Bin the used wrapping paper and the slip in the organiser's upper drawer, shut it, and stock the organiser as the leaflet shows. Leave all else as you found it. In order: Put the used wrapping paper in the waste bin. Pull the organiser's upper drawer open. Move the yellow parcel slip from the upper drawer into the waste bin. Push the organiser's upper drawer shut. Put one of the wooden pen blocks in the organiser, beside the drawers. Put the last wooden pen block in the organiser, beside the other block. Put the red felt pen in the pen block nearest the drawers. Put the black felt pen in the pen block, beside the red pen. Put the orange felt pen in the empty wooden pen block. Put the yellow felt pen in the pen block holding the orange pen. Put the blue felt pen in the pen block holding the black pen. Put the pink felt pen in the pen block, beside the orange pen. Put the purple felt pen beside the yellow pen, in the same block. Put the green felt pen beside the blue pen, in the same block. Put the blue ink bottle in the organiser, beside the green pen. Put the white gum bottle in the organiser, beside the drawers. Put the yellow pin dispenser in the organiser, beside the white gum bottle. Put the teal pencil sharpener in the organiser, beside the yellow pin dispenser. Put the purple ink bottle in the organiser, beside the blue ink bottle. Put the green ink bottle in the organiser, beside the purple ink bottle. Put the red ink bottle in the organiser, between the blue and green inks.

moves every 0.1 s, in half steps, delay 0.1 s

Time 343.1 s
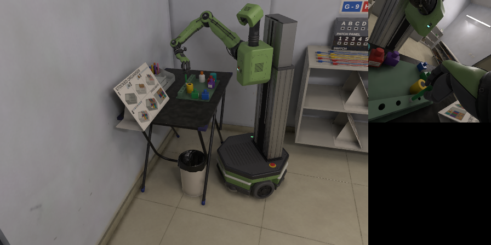C532 R490699737496596473554479419011t515533624i524560625m506560625r490540566e533618778

Rt500499500i500495500m500501500
Rt500501500i500499500m500499500
Rt500506498i499499499m500497499
Rt501510498i499498499r500500497
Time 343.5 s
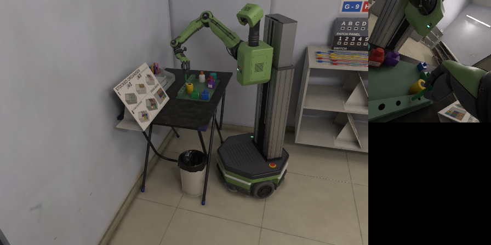C532 R490699737496596473554479419009t515533625i524556626m506559625r490540566e533618778

Rt501508498
R500494500t501508498i499496499m500496499r500500497
R500480500500498500500m500495498r500500497
R500466500500496500500
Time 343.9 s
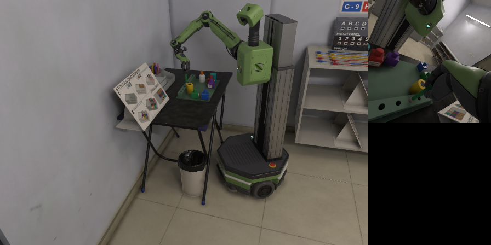C532 R490699737497596473554479419007t515536624i524557626m507559626r490540563e533618778

R501458498r500500497
R501460498r500501497
R500464500
R500474500t500508497r500501498
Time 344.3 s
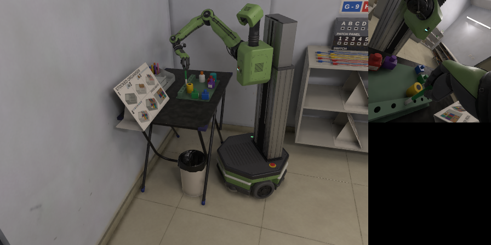C532 R490691736497596473556479420007t515536625i524557626m507558626r490541559e535615778

Rr500501498
Rt501509497i499496498
R500500500r500501499
Rm499495498
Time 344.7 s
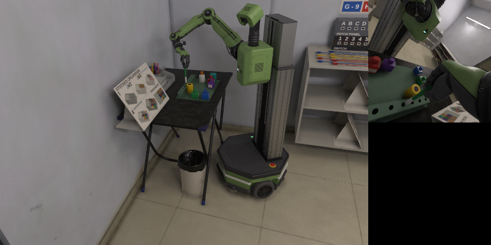C532 R490688737497596473556479420007t515536624i524556625m507558625r490542556e536614778

hold
hold
R490492507503506500500t501515495i499493498m500493497
R477484515504514501500t502519493i498491497m500491496
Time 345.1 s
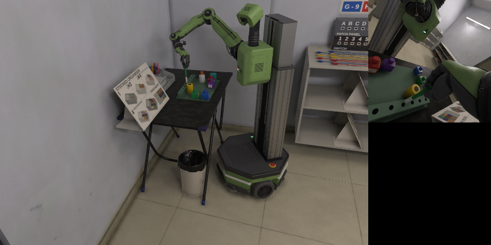C532 R490688737497596473556479420006t515536624i524556625m506558625r490543556e536614778

R463484528507524500500t502520493
R454490534507530500500
R451494539507532500500
R453496538507530500500i498491496m499490495
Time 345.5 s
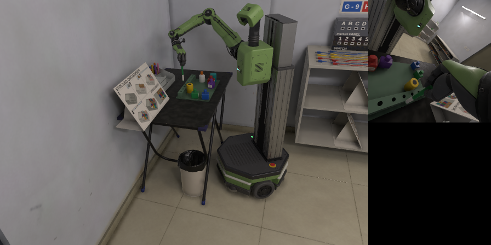C532 R483685742493597478543483411005t516537624i524556625m507557625r490543556e537614779

R464498531506524499500
R475498521504518501500
R486498512
hold
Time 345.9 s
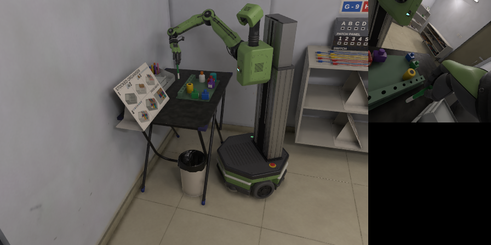C532 R475685749490598483526486404005t516537624i523556625m506557625r490543556e536616779

hold
hold
hold
B500500505
B500500519
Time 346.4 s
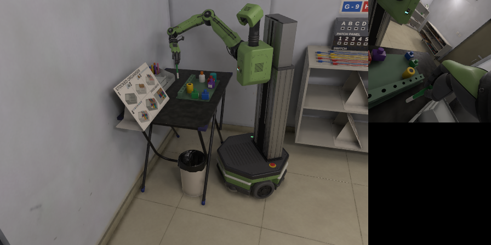C532 R474684750490598484525487404005t516537624i523556625m506557625r490543556e536616779

R500500497 B500500538
B500500552
B500500555
B500500546
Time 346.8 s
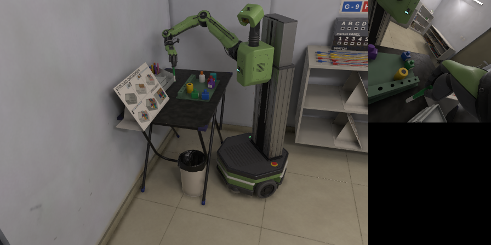C532 R467685734491598483536487408005t516537624i523556625m506557625r490543556e528616772

B500500530
hold
R500500503t501519493i499491497
hold
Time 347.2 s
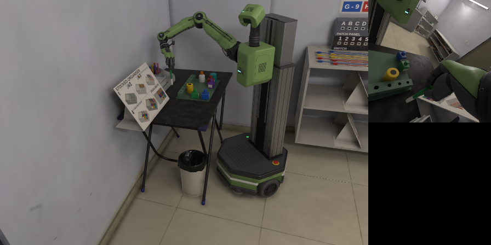C532 R464684723493598482543487410005t516537624i523556625m506557625r490543556e520616764

hold
hold
R495480504500504500500
R487460511502508501500
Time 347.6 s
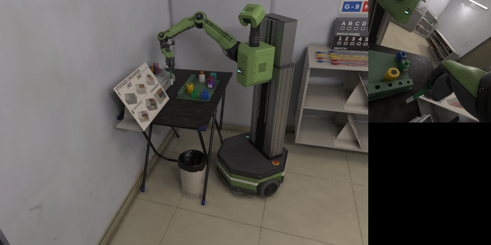C532 R464684724493598482542487410004t516537624i525555625m506557625r490543556e520616764

R476440520503518502500
R465432529504526501500e510486500
R458434539504532501500
R453442543503534502500
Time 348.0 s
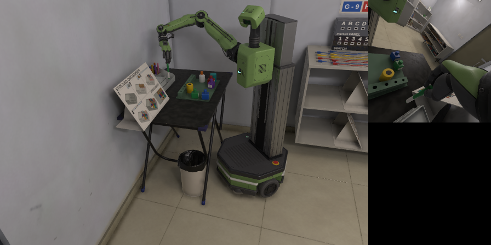C532 R458671729490598486529489405004t516537624i525555625m506557625r490543556e522615764

R454456544502536501500
R455460546502538501500
R456464548499538502500
R458468549499536502500
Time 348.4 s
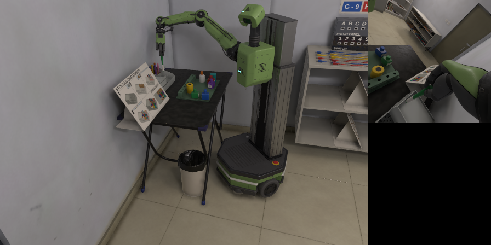C532 R449662739486599490503490401004t516537624i525555625m506557625r490543556e522613765

R460472550499536502500
R460476550499536502500
R461480551498536503500
R465486553496536502500
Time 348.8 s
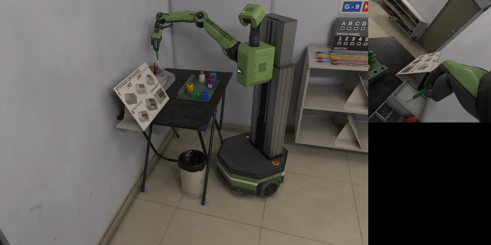C532 R441657750483598493477489403004t516537624i525555625m506557625r490543556e521615765

R465494556496536502500
R467500557496536502500
R470514557494534501500
R473526552494530501500
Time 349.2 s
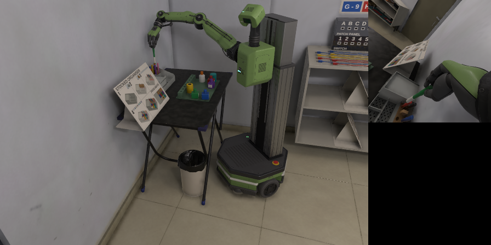C532 R434656762480598494453485413004t516537624i525555625m506557625r490543556e520618767

R479534539496522502500
R487534525497512500500
R495522511500506500500
hold
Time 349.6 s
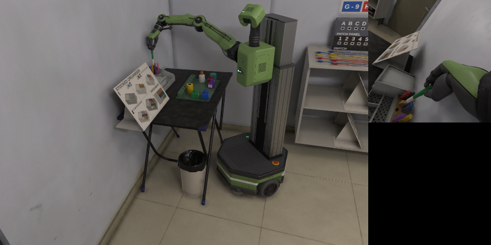C532 R430663769479598494441482421004t516537624i525555625m506557625r490543556e520623770

hold
hold
hold
R495504497506500499500
R493508493508498499500
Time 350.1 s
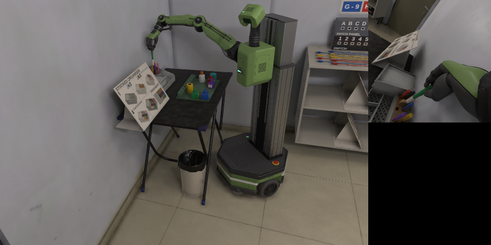C532 R430663769479598494441482421004t516537624i525555625m506557625r490543556e519623770

R493522493
R497538498503498500500
R499548502
R500552500
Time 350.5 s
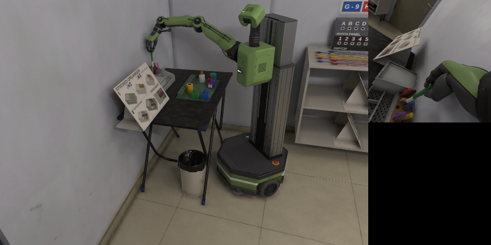C532 R429667768480598498442486420004t516537624i525555625m506557625r490543556e518624769

R501552498
R501550498
R500546500
R500540500500502500500
